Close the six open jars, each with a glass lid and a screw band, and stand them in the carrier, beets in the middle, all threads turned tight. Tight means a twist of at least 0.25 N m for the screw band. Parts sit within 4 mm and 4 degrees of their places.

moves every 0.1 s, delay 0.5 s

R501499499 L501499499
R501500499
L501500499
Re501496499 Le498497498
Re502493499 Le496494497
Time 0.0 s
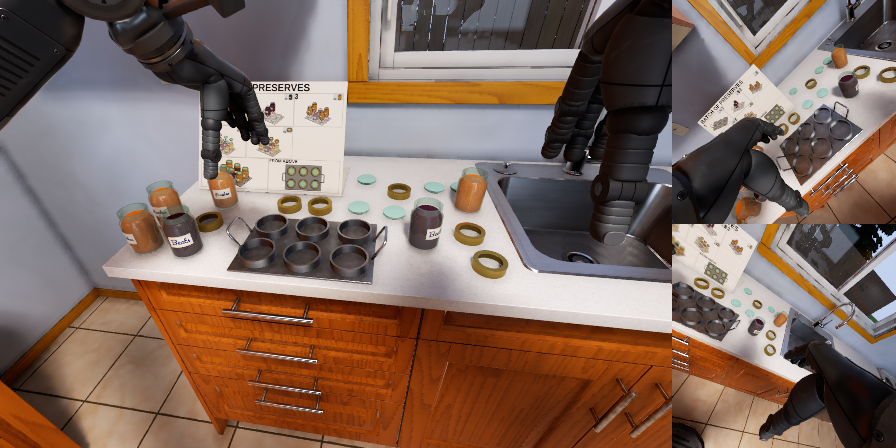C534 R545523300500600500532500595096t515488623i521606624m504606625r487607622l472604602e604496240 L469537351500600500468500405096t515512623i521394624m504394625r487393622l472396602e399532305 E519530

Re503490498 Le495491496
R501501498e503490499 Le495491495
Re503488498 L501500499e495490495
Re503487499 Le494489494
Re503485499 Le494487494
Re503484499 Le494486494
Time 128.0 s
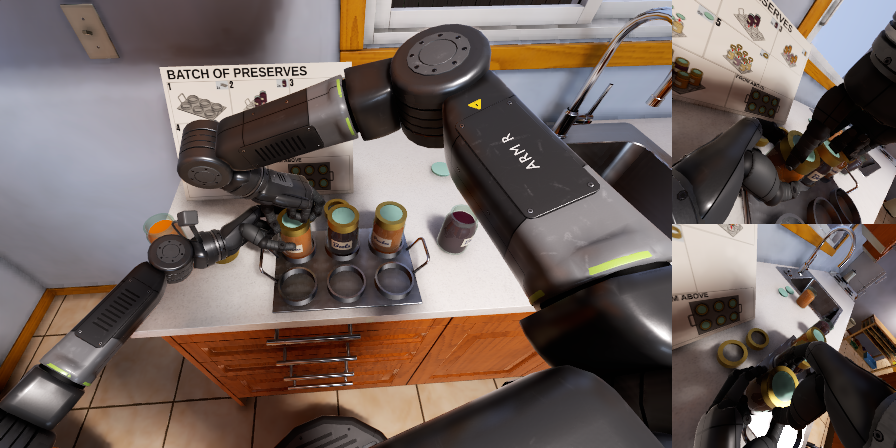C549 R482613351500600500592499540054t508512624i525580625m507582625r489543556l478542551e532539334 L481622351596528496496499400058t513489624i524415626m507415626r490457556l478458551e406607256 E480550

R500490499t500499500i500502500m501502500 L493497499t499501500i500498500m500498500
R501483499t501495500i500504500m500505500r500500501l500500501 L484494499t500505500i500495501m500495500r500500501l500500501
R506481504500498500500t504491500i499510500m499511500r500499504l501498504e508487500 L475491500t501511500i500490500m499491499r500501502l500501504
R512484511500495500500t506488500i498514500m498514500r501497505l500499503e514486501 L470489500501500502500t502514500i499488500m499487499r500502506l500501503
R523491523500491500500t506486500i498513500m499516499r500498506l501498505e525490504 L469488500501501507500m499491499r500501504l501502505
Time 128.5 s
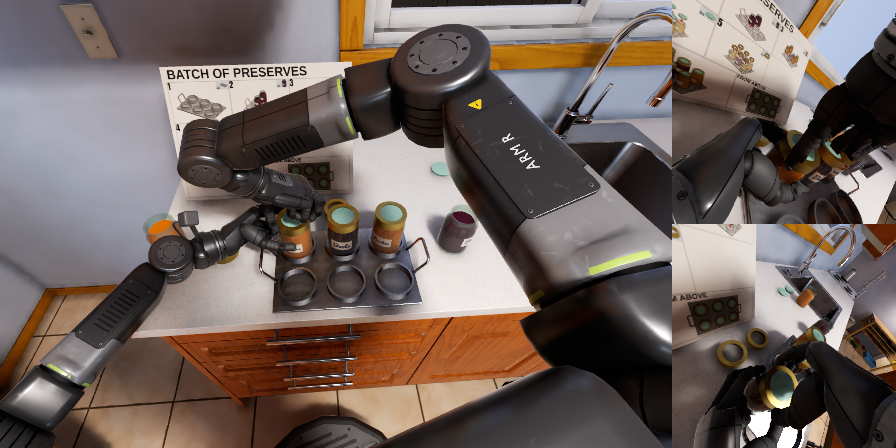C549 R482612351500600500592500539058t507510624i526582625m508584626r489543556l478542551e532539334 L481622351596528498498499400063t513491624i525413626m507413626r490457556l478458551e406607255 E480550

R533499532500487500500i499510500m499510500r500499503l500500503e534493505 L472488499500502512500i499498500m500497500l500501503
R540504539500485500500m499503500r500500502l500500503 L474488500500502517500i500502500r500502503l500500503
R543507541500484500500t501499500r500500502l500500502 L474489499501502520500r500502504l500500502
R542508540501484500500t501500500 L474488499502503520500t500499501
R542509541501483500500r500500502l501500501 L474489498501503521500r500500502l501500501
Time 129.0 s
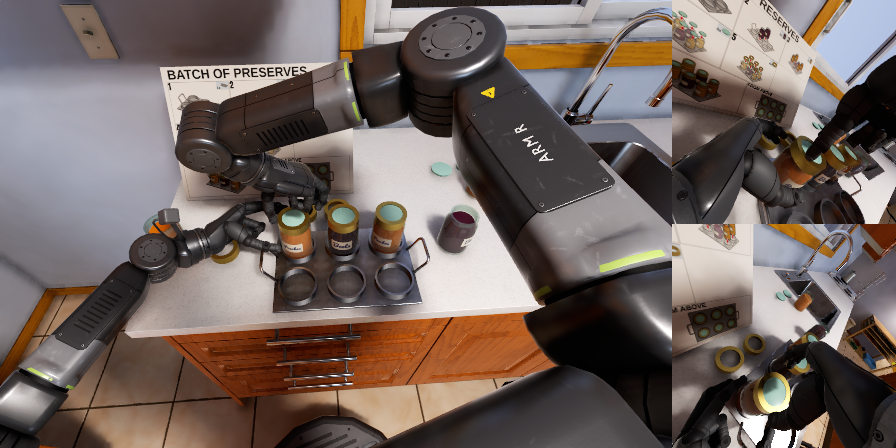C549 R485606354500600500591500542082t511499624i524595626m507597626r490540560l478540554e537534334 L471619352595530499499500400088t514504624i524400626m506401625r490459560l478459554e400604253 E480550

R542510540501483500500r500500502l501500501e538503499 L474489499501503521500r500499501l501500501
R543510540500484500500e538504497 L474489499502502521500
R544510537500484500500l500499501e537503495 L474490498502502520500l500501501
R546510536500484500500 L474490498502502520500
R547510533501484500500 L475489498502503521500
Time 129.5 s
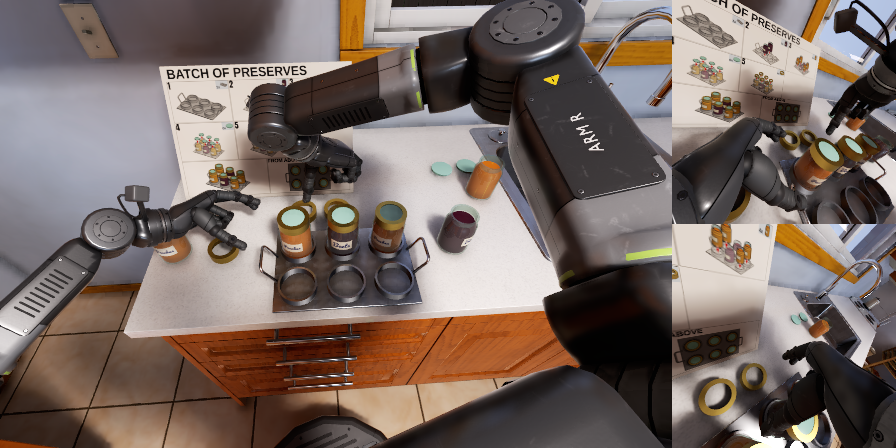C549 R504609374500600500577500564096t515492624i524603625m506603626r490540564l478540558e557534336 L456615351583556496495500400091t515506624i524401626m506400625r490461565l478460558e389590255 E480550

R548511531501484500500 L475490498502503521500
R550512529501484501500 L475490498502503521500
R551511527501484501500 L474492498502503520500
R552511525501484500500 L474492497503503520500e494480501
R553511523501483500500 L474493497503502520500
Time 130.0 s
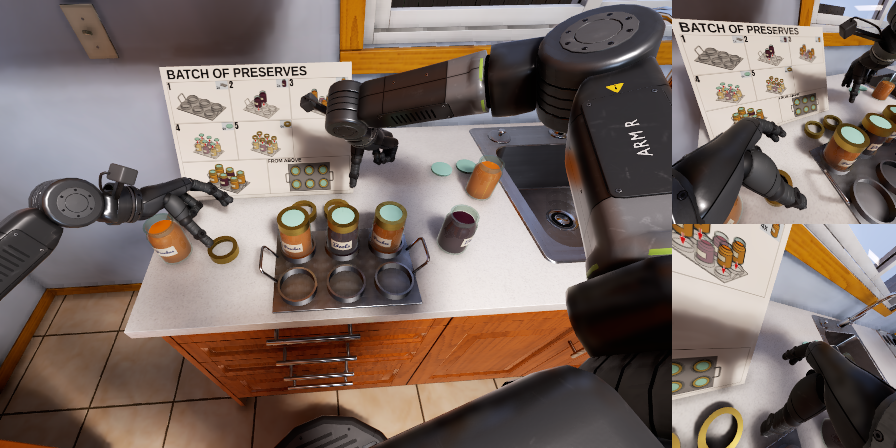C549 R523614391500600499558500581096t515491624i524603625m506603626r490540566l478539559e573536334 L444612351561579495491500400090t515506625i524401626m506400625r490460566l479461559e384580255 E480550

R553513522500483500500 L473494497503502520500
R551513521500484500500 L474496498503502519500
R546514519500484500500 L478501498503502515500
R539514516501485500500 L485505498502502510500
R527513510501488500500 L491505498501501505500
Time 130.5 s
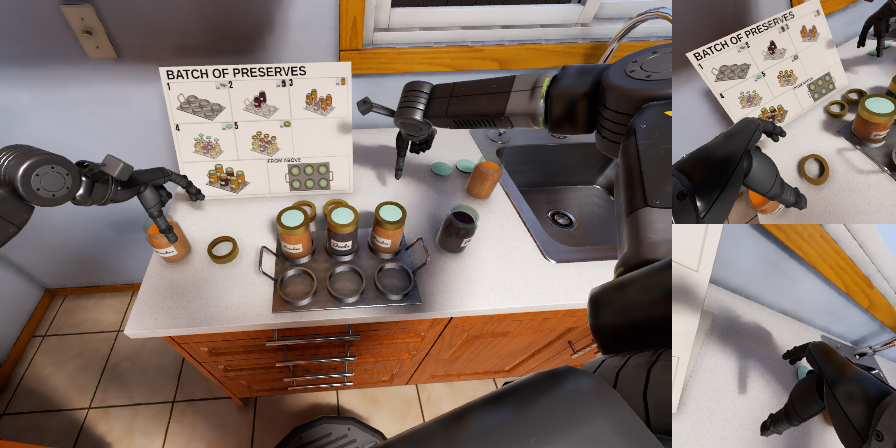C549 R550620407500600500531500595096t515491624i524603625m506603626r490540566l478539559e593543327 L428608350526596496486500401090t515506625i524401626m506400625r490460566l478461560e380568256 E480550

R515511505501492499500
R505506501
R501502500
hold
hold
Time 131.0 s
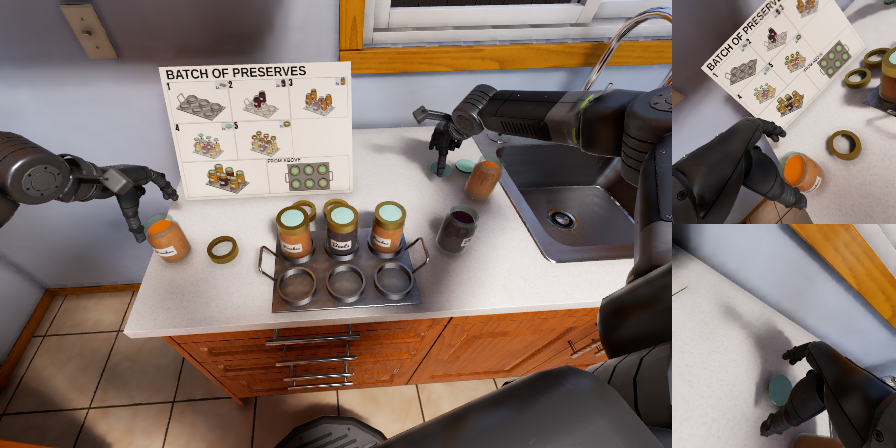C549 R572628417499600500505500600096t515491624i524603625m506603626r490540566l478539559e598550324 L417609350501600500483500401090t515506625i524401626m506400625r490460566l478461560e378566254 E480550

hold
hold
hold
R498497498
hold
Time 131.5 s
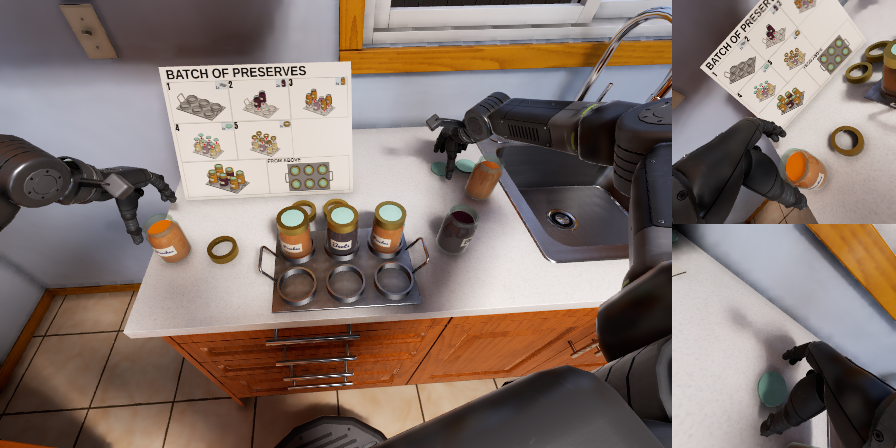C549 R575631418500600500500500600096t515491624i524603625m506603626r490540566l478539559e598552325 L416609350500600500483500401090t515506625i524401626m506400625r490460566l478461560e378566254 E480550

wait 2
L499508499t500497500i500504500m500505500
L498516499500500501500t500491500i500509500m500510500
L498519498t500490500i500510500m500512500
L498513498t500491500i500510500m500512500
L499508498t500492500i500510500m500512500
Lt500492500i500510500m500512500
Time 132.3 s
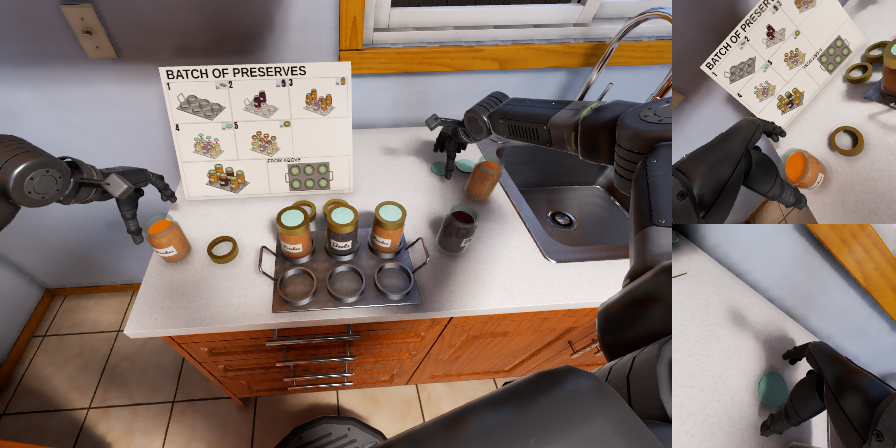C549 R575630418500600500500500600096t515491624i524603625m506603626r490540566l478539559e598552325 L416610350500600501483501401088t515505625i524402626m506401626r490460566l478461560e378566254 E480550

Lt500492500i500510500m500511500
Lt500492499m500500499
Lt500504499i500502499m500498499
R499498498 L500497498t501491499i499506499m500508498r500500499l500500499
L500490499t502477497i499513498m499515497r500500497l501500497
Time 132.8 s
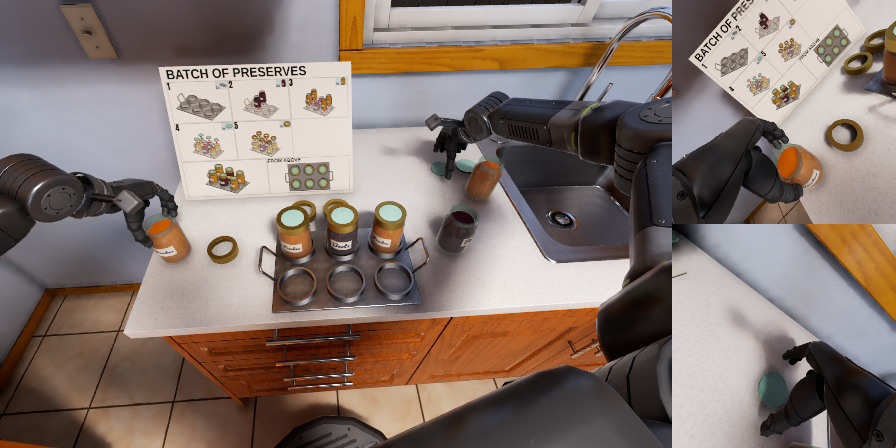C549 R575630418500600500500500600096t515491624i524603625m506603626r490540566l478539559e598552325 L416616350499600500483500401056t515491625i524418626m506420626r490460566l478461560e379569254 E480550

L501480498t503466493i498518496m499518495
L509466496500501500500r500500497l501499497
L519457491500502500500t502464492i498519496m500519495r500500497l501499497
L534461484500504500500t502464491e500484506
L545471478500504499500m500518495r500500497l500500498e501488506
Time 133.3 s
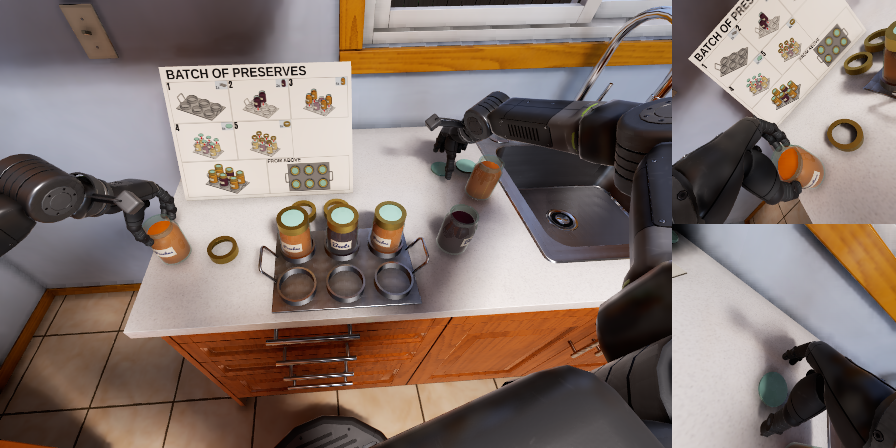C549 R575630418500600500500500600096t515491624i524603625m506603626r490540566l478539559e598552324 L416616349499600500483500401050t515489624i524424625m506424625r490460565l479461558e379568254 E480550

L553484475500505499500r500500497l500500498e505495510
L555490475500505500500e508499514
L556495475500505500500t502465492r500499498l500499498e511501518
L555498476500504500500e514501521
L555499478499505500500t502467492i498518496
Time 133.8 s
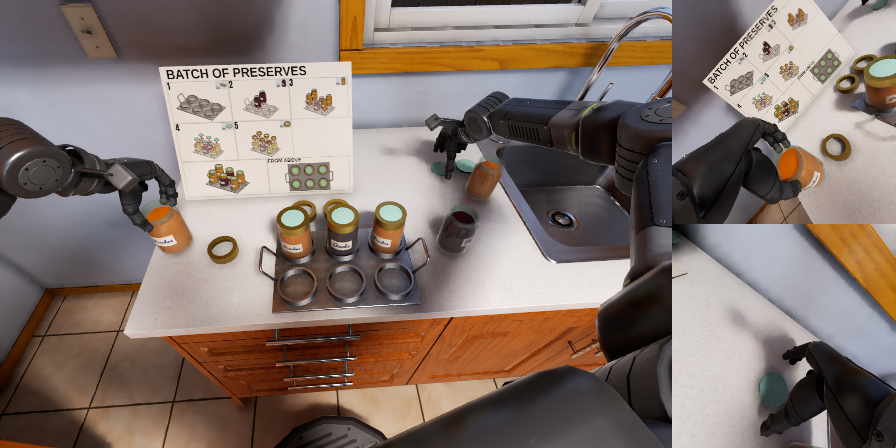C549 R575630418500600500500500600096t515491624i524603625m506603626r490540566l478539559e598552324 L428600344500600500479500402048t515488625i524425626m506424626r490460560l479460554e378562256 E480550

L557497480500505500500t502468493i498517496m500517495r499499499l500499499
L557498484500505499500t502469493
L558498487500505499500m500516495r499499499
L559498490499505500500t502469494i498516497r500498499
L560498493500505500500e543498536
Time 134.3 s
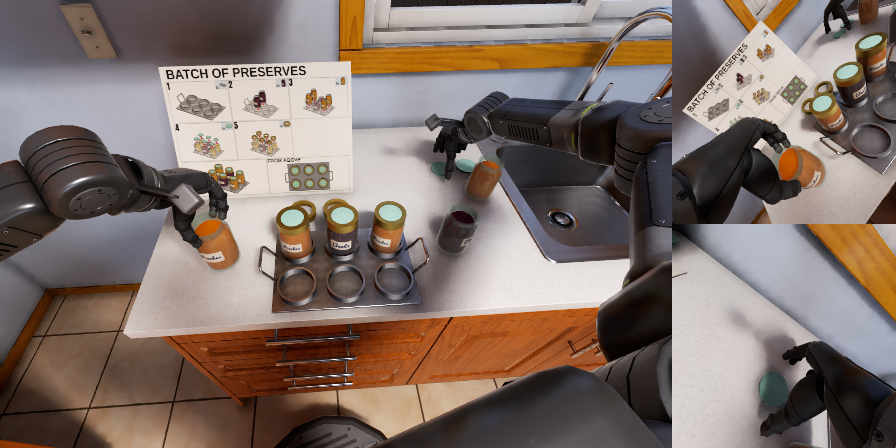C549 R575631418500600500500500600096t515491624i524603625m506603626r490540566l478539559e598552325 L455598333499600500471500404048t515488625i524425626m506424626r491459557l479459552e384563265 E480550

L560498497500504500500t502468493e546497534
L559498500500504499500e548499530
L559498502500505500500e550498527
L559499503501505500500e554497524
L559501503501505500500e551491520
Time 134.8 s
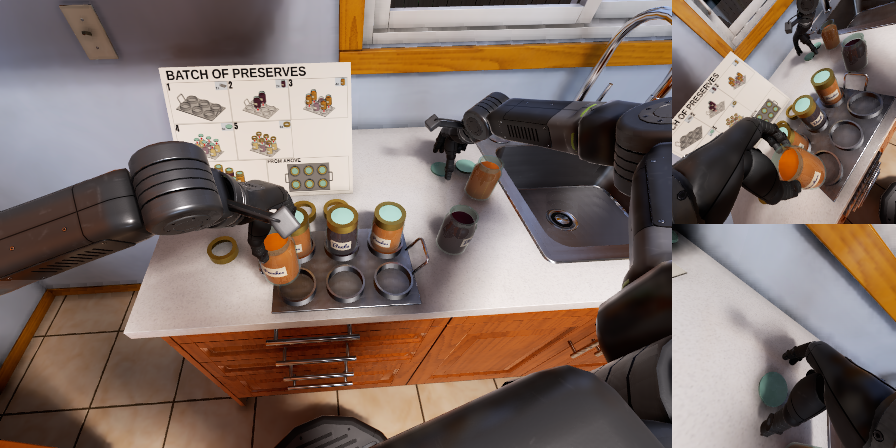C549 R575631418500600500500500600096t515491624i524603625m506603626r490540566l478539559e598552324 L485598328499600500463499407049t515489625i524425626m506425626r490457556l478458551e401564281 E480550

L557505503500504499500e550481517
L550510503500504499500e543484512
L539515502500504499500e537497507
L524517501501504499500e522509502
L510515500e510509500
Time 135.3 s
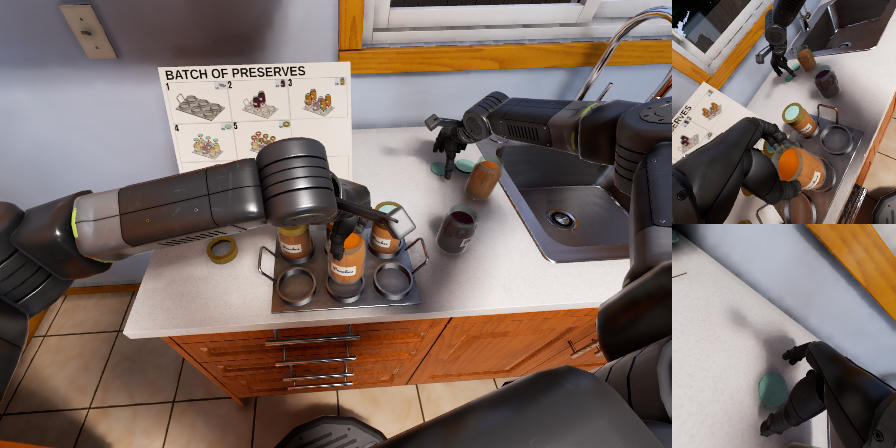C549 R574631418500600500500500600096t515491624i524603625m506603626r490540566l478539559e598552324 L514599329499600500456499410049t515488624i524425626m506424626r490457556l478458551e425562294 E480550

L501508499
hold
L499498498500500500500
hold
hold
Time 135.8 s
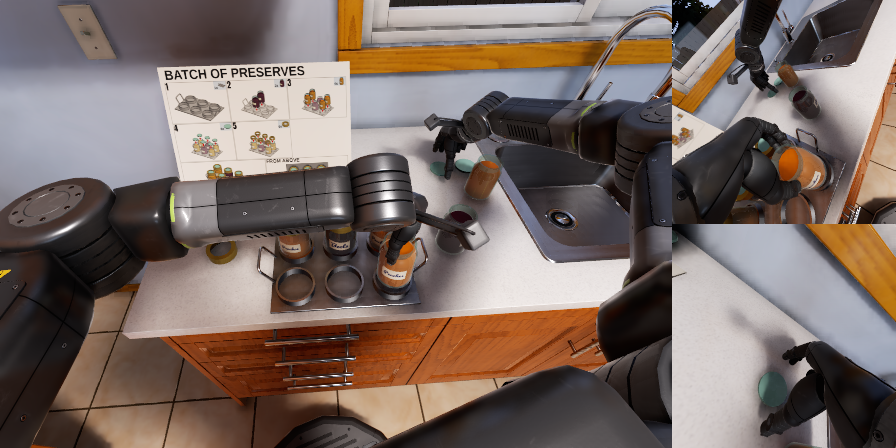C549 R574631418500600500500500600096t515491624i524603625m506603626r490540566l478539559e597552324 L531607331500600500451500413049t515488624i524425626m506424626r490457556l478458551e439561297 E480550

hold
L499499500
L499502500
L499504500
L499506499
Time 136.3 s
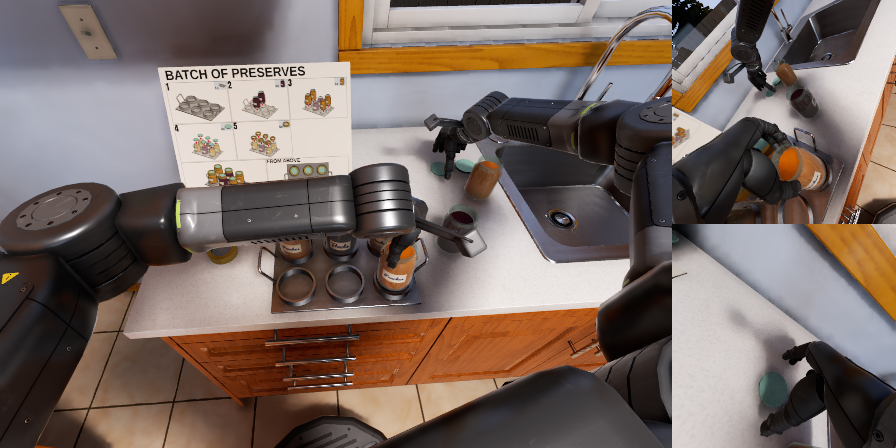C549 R574631418500600500500500600096t515491624i524603625m506603626r490540566l478539559e597552324 L531608331500600500451500413049t515488624i524425626m506424626r490457556l478458551e440561297 E480550

L499509498
L499512498
L499511498
L499508499
L499504499
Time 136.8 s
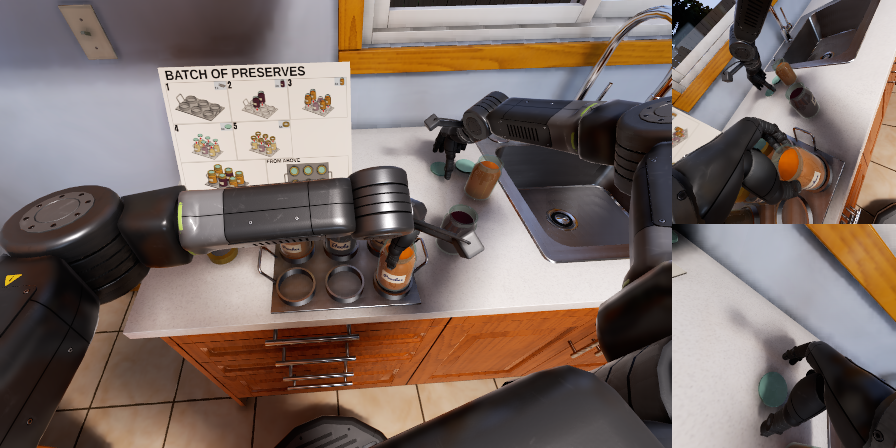C549 R574631418500600500500500600096t515491624i524603625m506603626r490540566l478539559e597552324 L531610331500600500451500413049t515488624i524425626m506424626r490457556l478458551e440562297 E480550

hold
hold
Li497517496m500517494
hold
R499502499t500507500i500494500m500495499 L498501499t500484498i499509499m500509498
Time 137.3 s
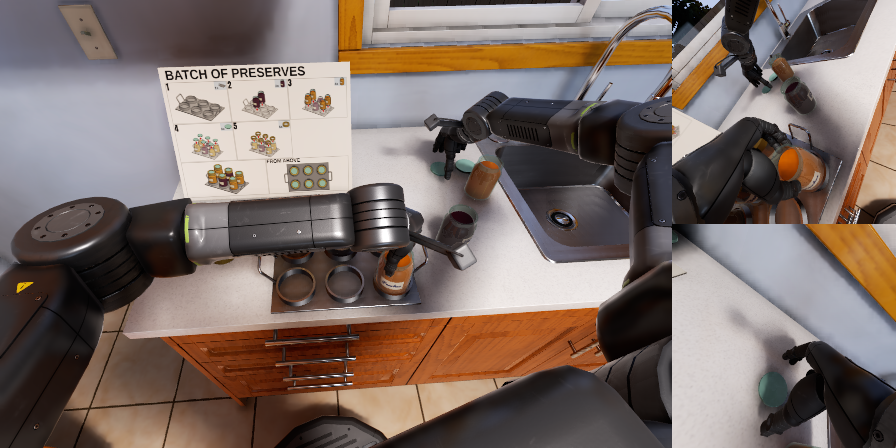C549 R574631418500600500500500600096t515491624i524603625m506603626r490540566l478539559e597552324 L531615331500600500451500413049t515488624i524425626m506425626r490457556l478458551e440565297 E480550

R499508498t500512500i500489500m500490499 Lt500499500i501500500m500500501
R498512498t500512500i500489500m500488500 L498500499t500501500i501499500m500499500
R499512498t500512500i500489500m500487501 L498500499i500498500m500498500
R499507499t500513500i500488500m500488500 L498495499500499499500t499501500i500498500m500498500
R500503498t500514500i500489500m500488500 L498487499499497497500t499502500i499498500m500497500
Rt500512500i500489500m500488500 L498479499497494493500t499506500i499491500m500491500r500502503l500501503
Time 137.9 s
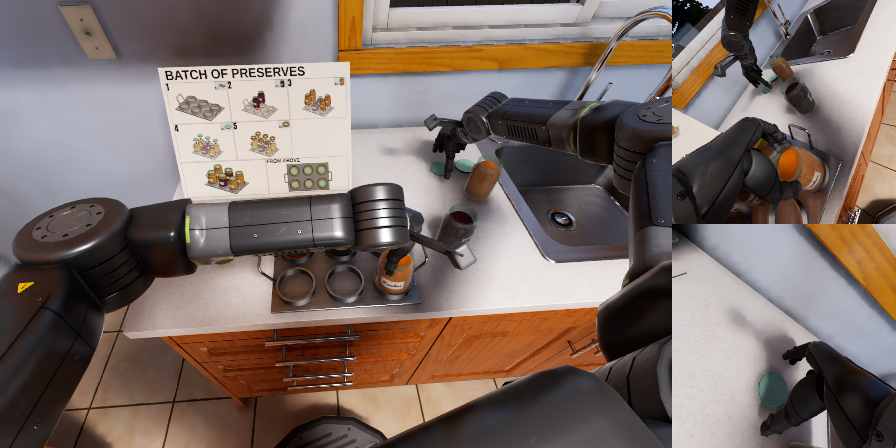C549 R574632418500600500500500600089t515496624i524598626m506600625r490540566l478539559e597553325 L531615332500600500451500413049t515489624i524425626m506425625r490457556l478458551e440565297 E480550

Rt501504500i500498500m500498500 L498474499495490489500t500509499i499486499m500487499r500503504
Rt501517497i499493499m500494498r500501498l501500498 L498473499494488487500t500512499i499483499m500484499r500502506l501502506e490493500
Rt502530493i498487498m500488496r500500497 L497472499494487486500t500508500m500488500e489485501
R499495498t503533491i498484497m500485496l501501497 L497472499495486485500l500500503e485483500
R499486498500499500500t503534490i498481496m500481495r500500497 L497473499495486484500i500499500m500498500r500500502l500500502e487479500
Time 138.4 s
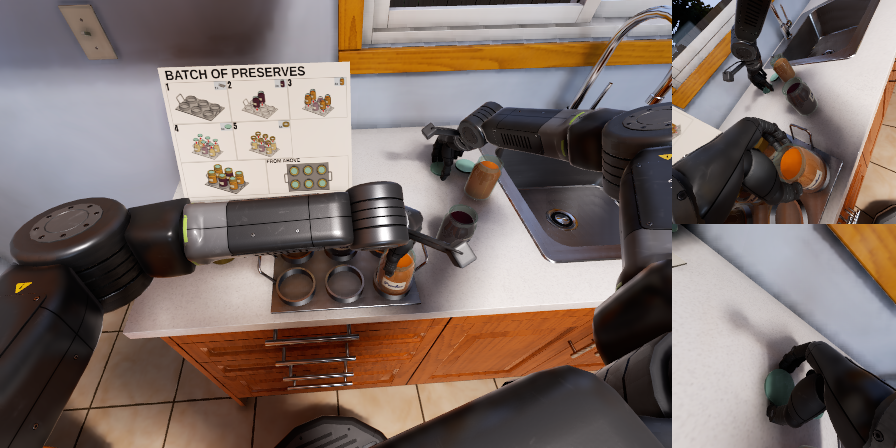C549 R574636418500600500500500600052t515513624i524581626m506581625r490540566l478539559e596554325 L531612332503600499453500412056t515492624i525421626m506421626r490457556l478458551e438565297 E480550

R498473496500497501500t503533491r500500497l501500498e509486495 L497473498496486484500t500499500r500500502l500500502e486477499
R496460490500493501500l500500498 L496472497497486484500r500500502e485484498
R491455480500488500500t502534490i498482497r500500497l500500498 L497474495498487484500r500500502e487497497
R486457470501483500500 L496478495498487484500e491508497
R481466461500480500500r500501497l500501498 L497491495499487484500
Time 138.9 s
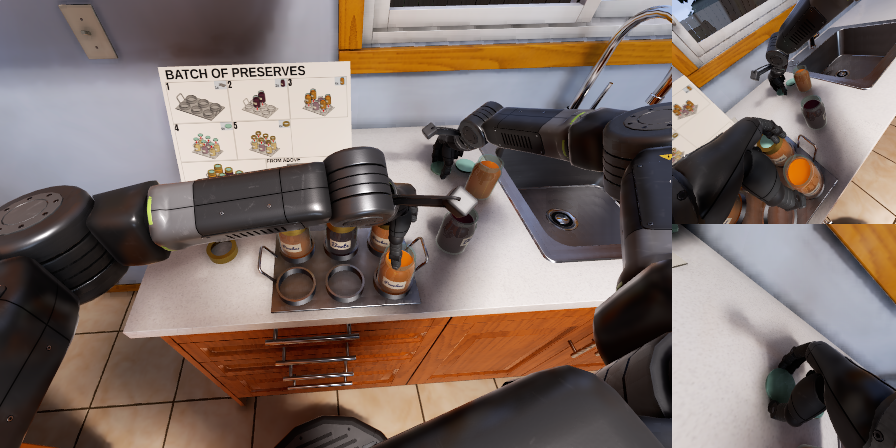C549 R574635418500600500500500600048t515517624i524579625m506580625r490540563l479540557e597554325 L531599332527596493473501404087t515505624i523402625m506403626r490459563l478460557e432559296 E480550

R478474455500479500500 L496509496500486484500
R476481452500479500500 L497523497501486484500
R475486450500479500500r500501498l500501498 L497528497501486484500
R475490449499478500500e519500478 L498529497502486484500e500556482
R474491449499478500500 L498528496503486484500
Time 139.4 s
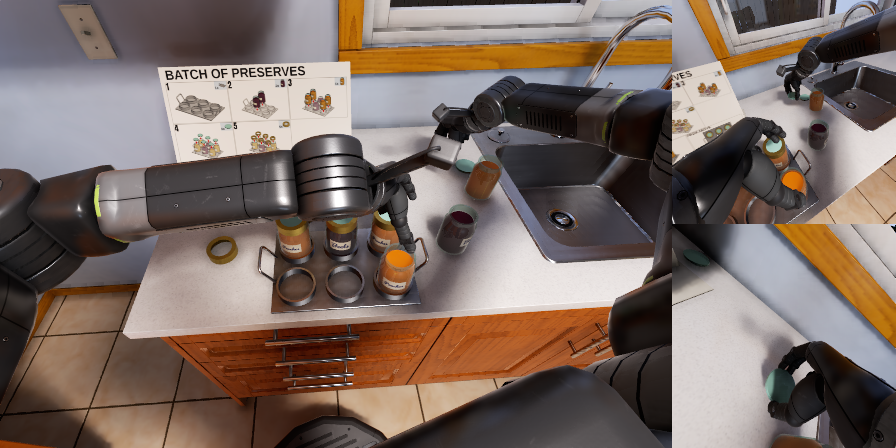C549 R570617410500600501482499598048t515516624i524579625m506580625r490540559l479540554e608545316 L531587331553585498496500400086t515503624i524403625m506403625r490460565l478461559e425558295 E480550

R475492448499479500500r499502499 L498529496504486484500
R474491448499479500500 L498529496505486484500
R475491449499479500500 L499528497506486484500
R475492449499479500500 L499528497506486485500e511545468
R475492450500479500500 L499528497507486486500e513540468
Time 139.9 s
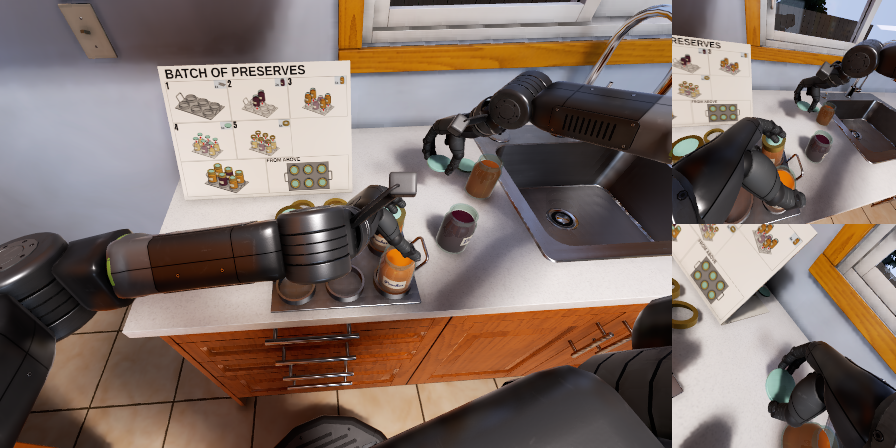C549 R559610387500600501448499586048t515516624i524579625m506580625r490542556l478542551e619545304 L530598331572568514520500402086t515503624i524403625m506403625r490460566l478461559e423582288 E480550

R475492450500479500500 L499528497508486486500e516540464
R475493450499479500500 L499526497507488488500e519541459
R475493449499479500500 L499523498505491491500e518533463
R476495453499480500500 L499515499504495495500
R478498457499480500500 L499507500502497497500
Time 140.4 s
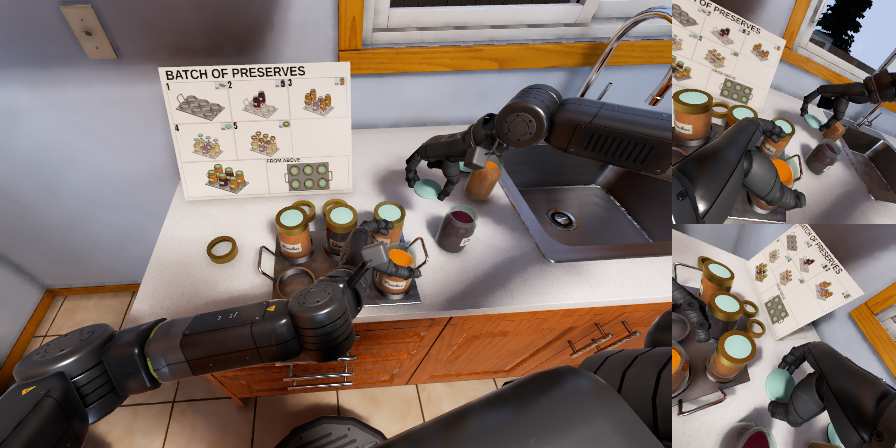C549 R547606363500600501422500562048t515516624i524579625m506580625r490543556l478542551e625548297 L530612331581545538542500409086t515503624i524403625m506403625r490460566l479461559e427606273 E480550

R482502467499483500500 L499500500501499499500
R487505478499488501500 L499499500
R493506489500493501500
R497504495
L499499500
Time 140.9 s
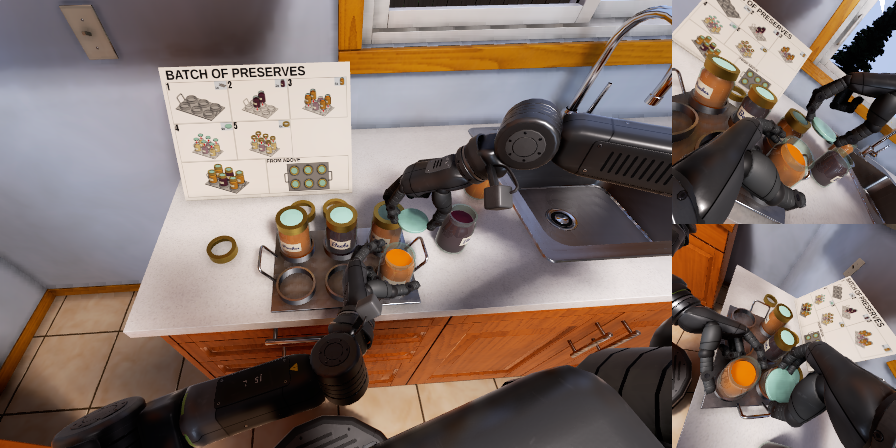C549 R536603339500600501405500531048t515516624i524579625m506580625r490543556l478542551e625548295 L530622331580528553555501417086t515503624i524403625m506403625r490460566l479461559e433619259 E480550

hold
hold
hold
hold
R499499501 L499499500
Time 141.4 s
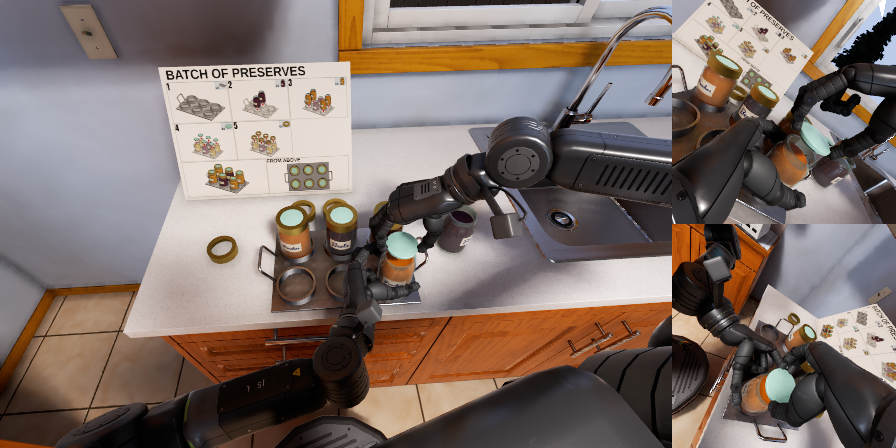C549 R532606331499600501401499516048t515516624i524579625m506580625r490543556l478542551e625548296 L530622330580528554556500417086t515503624i524403625m506403625r490460566l479461559e433619258 E480550

hold
R498500501
hold
hold
hold
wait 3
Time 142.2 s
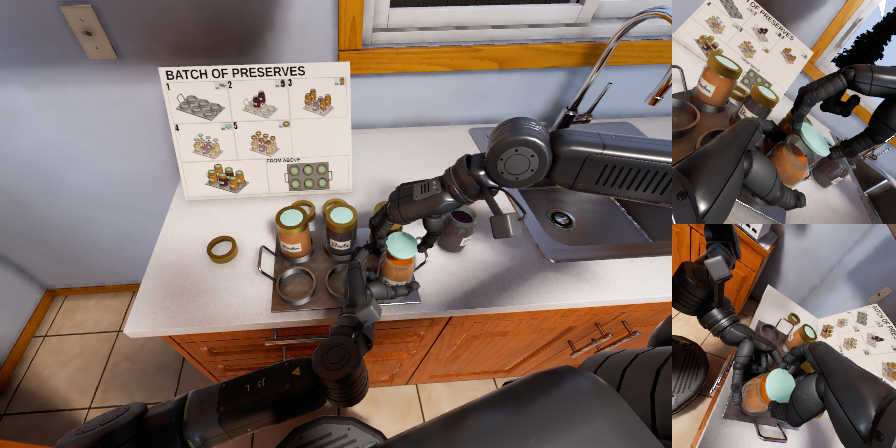C549 R531606331499600501401499516048t515516624i524579625m506580625r490543556l478542551e625548296 L530622331580528554556500417086t515503624i524403625m506403625r490460566l479461559e433619259 E480550

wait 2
R500502498499500499500
R500505497
R500509497
R499510498
R499509499
R499506500
R499504500
R499503500
hold
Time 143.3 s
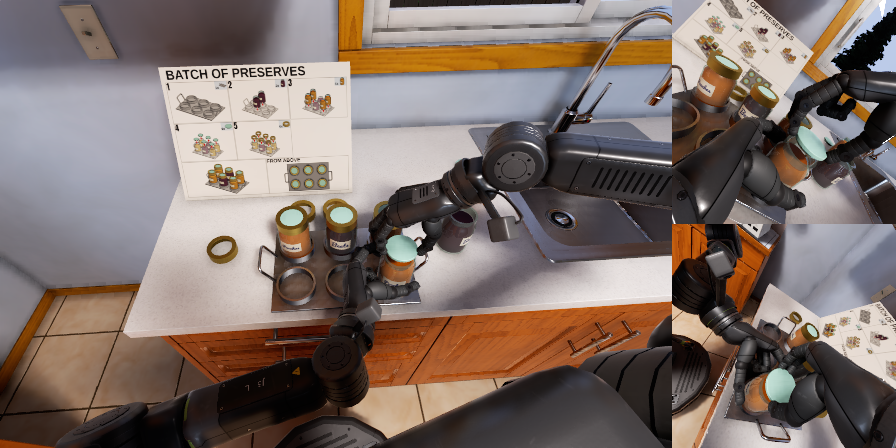C549 R532608330500600500401500516048t515516624i524579625m506580625r490543556l478542551e625549297 L530622331580528554556500417086t515503624i524403625m506403625r490460566l479461559e433619259 E480550

hold
Rt502526494i498487498m500486497 Lt500496500i500504500m500503500
Rt500509499i499495500m500495499 L499500499t500491500i500510500m500508500
Rt500499500i500501500m500501500 Lt500487500i500513500m500512500
R499498499t500499500i500501500m500501500 Lt500488500i500513500m500512500
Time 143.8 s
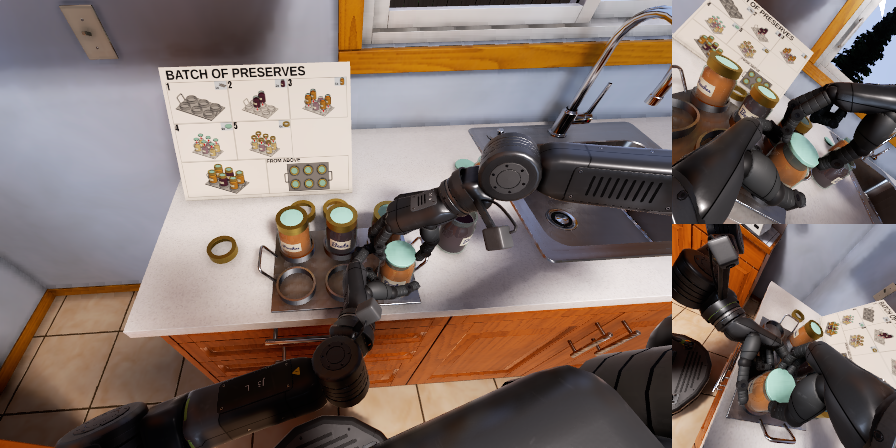C549 R532611331500600500401500516048t515516624i524578625m506580625r490543556l478542551e624549297 L530622331580528554556500417086t515503624i524403625m506403625r490460566l479461559e433619259 E480550

R499492499t500499500i500502500m500502500 Lt500488500i500513500m500512500
R498484501t500499500i500502500m500502500 Lt500495500i500503500m500501500
R494481508500503499500t500494500i500505500m500506500r500499501l500499501 Lt501481499i499508500m500506499r500500498l500500499
R488483518500506499500t500489500i500510500m500510500r500499502e491490514 Lt502468495i499514499m500512497r500500497l501500497
R480488531500510500500t500485500i500514500m500514500r500498506l501498505e482485526 Lt503464493i499518498m500515496
R474492541500513500500t500484500i499513500m500516500r500499504l501499504e477484532 Lt503464492i499521497m500517496r500500497
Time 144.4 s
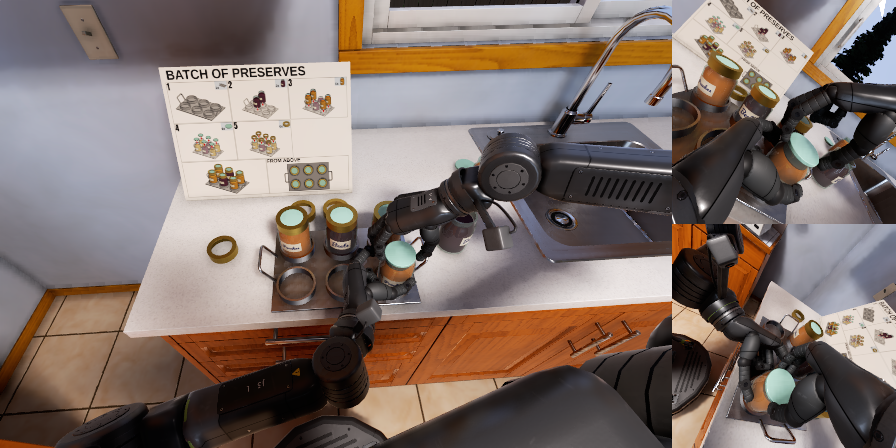C549 R532611330500600500401500516052t515514624i524581625m506582625r490543556l478542551e625549297 L530622330580528554556500417062t515492624i524415625m506415625r490460566l479461559e433619258 E480550

R471495547500515500500t501490500i499509500m500510500r501498504 Lm499518496r500500497l500500498
R470498549501515500500m500503500r500499505l501499503 Ll500500498
R470500549501515500500 Lm499517496r500500497l500499498
R470503548501515500500l501499503
R471510548501516500500r500500502e461495530 Lr500499497l500499498
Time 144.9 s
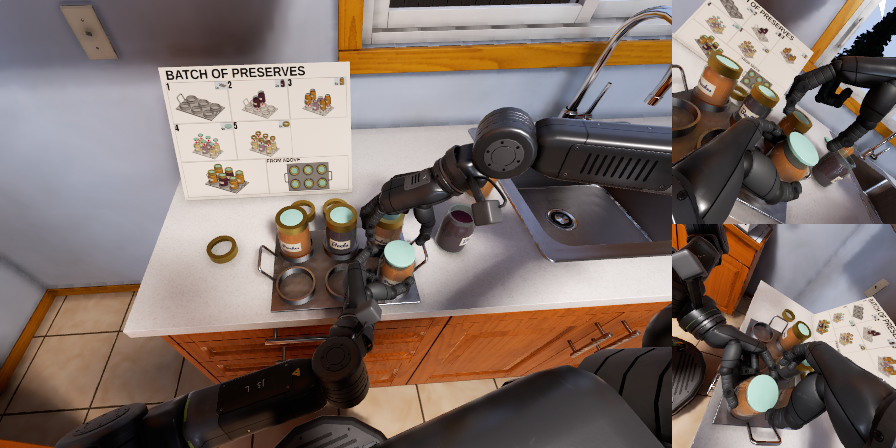C549 R527604339500600500403500526079t514500625i524594626m506595625r490541560l478540554e618544306 L530622330580528554556500417059t515490624i524415625m506416625r490460563l479460556e433619258 E480550

R473519545501516500500l500500501e462500527
R477531539501516500500l500501501e463507524
R481540530501515500500e467515520 Lr499499499l500499498
R488544519501515500500e473516515
R493540510501514500500e482519510
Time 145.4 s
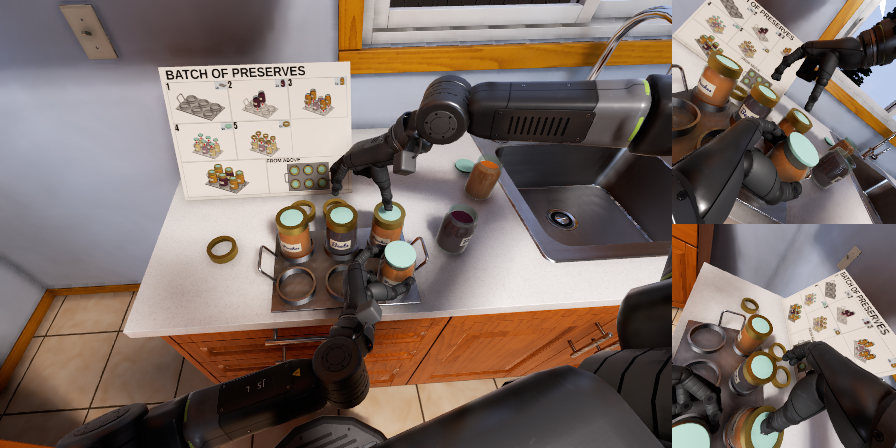C549 R513604363501600499413501549092t515493625i523600626m506601625r490540565l479538559e601540322 L530622330580528554556500417059t515490624i524416625m506416625r490460559l479460554e433619258 E480550

R498532504501511500500e490518506 Li498520498r500499499
R499522500500507500500e494513503
R500511499
hold
R500499499501500500500
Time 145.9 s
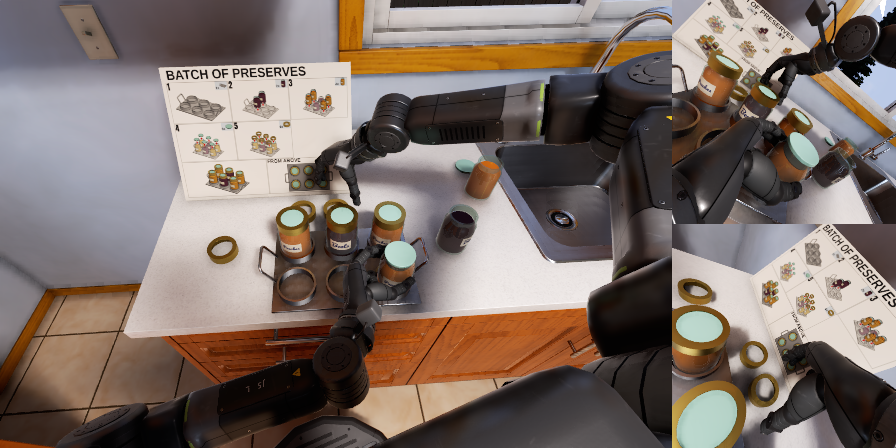C549 R504619378501600499427501568092t515493625i523600626m506601625r490540566l479539560e588543330 L530622330580528554556500417059t515490624i524416625m506416625r490458557l478458551e433619258 E480550

hold
hold
hold
hold
hold
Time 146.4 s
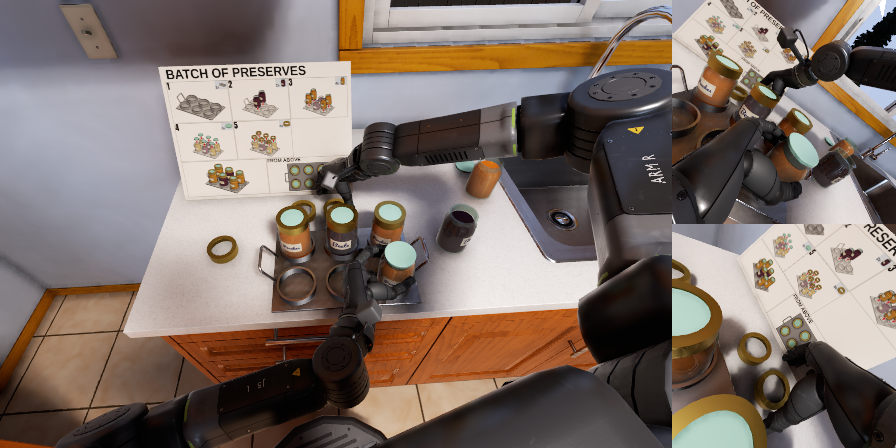C549 R503629380501600499435501576092t515493625i523600626m506601625r490540566l479539560e584548332 L530622330580528554556500417059t515490624i524416625m506416625r490458556l478458551e433619258 E480550

R500499498
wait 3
R499505499t500502500i500498500m500497500
R499512499500500501500t500508500i500492500m500492500
R499515499t500511500i500489500m500488500
R499511499t500510500i501490500m500488500
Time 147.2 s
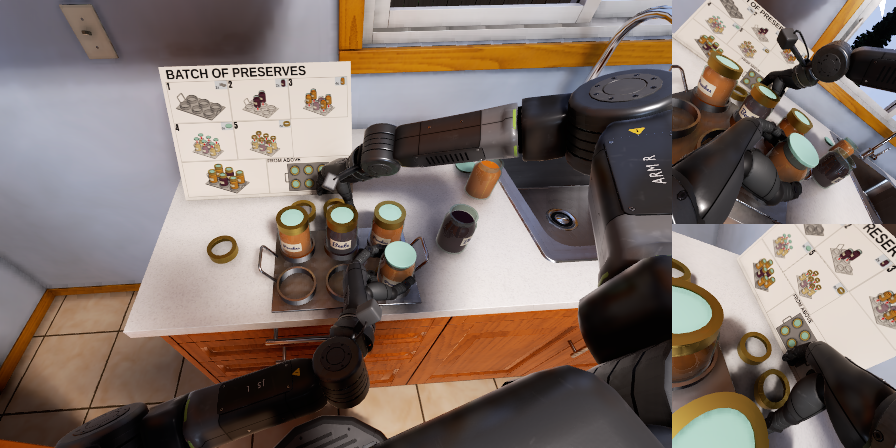C549 R503629379501600500435500576092t515493625i523600626m506601625r490540566l479539560e585549332 L530622330580528554556500417059t515490624i524416625m506416625r490458556l478458551e433619258 E480550

R499506499t499510500i501490500m500488500
Rt499510500i500490500m500488500
R499499499t500510500i500490500m500489500
Rt500498500i500501500m501500500
Rt501512499i499497499m500495498r500501498l500500499
R499497499t502526497i499491499m500490497r500500497l500500497
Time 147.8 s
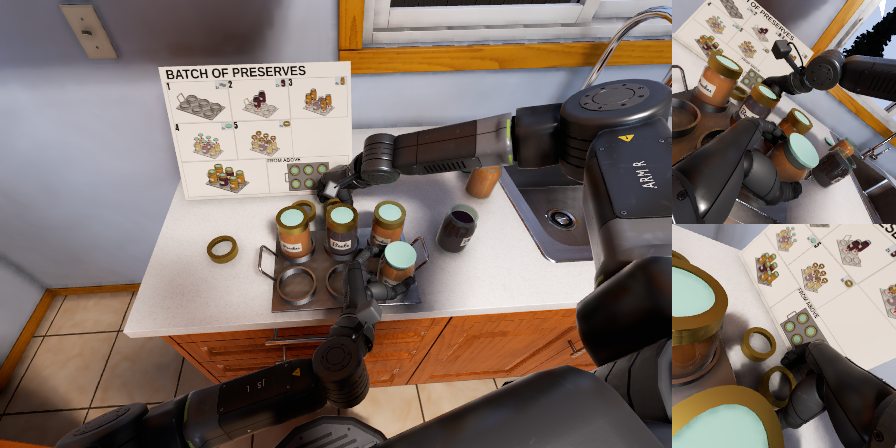C549 R503635379500600500435500576068t516505625i524588626m506587625r490540566l479539560e584552332 L530622330580528554556500417059t515490624i524416625m506416625r490458556l478458551e433619258 E480550

R499490499t502535493i499484498m500484496r500500497l501500497
R500481499500499500500t502532494m500484496r500500497
R500469499500495500500t502535492i498481497m500480495r500500497l501501498
R501461497500491500500r500500497l500500498e508477496
R502457495500485500500r500500497l500500498
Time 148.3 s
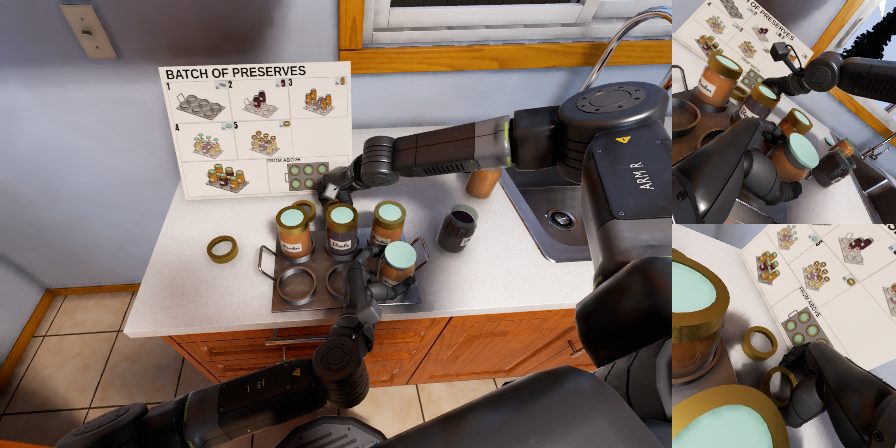C549 R503635379500600500435500576057t515510625i524582625m506581625r490540565l479539559e584552332 L530622330580527554556500417059t515490624i524416625m506416625r490458556l478458551e433619258 E480550

R504457491500482500500r500500497l500500498
R507460486500480500500
R510463481500479500500r500501498l500501498
R513469476500479500500
R515474471500479500500
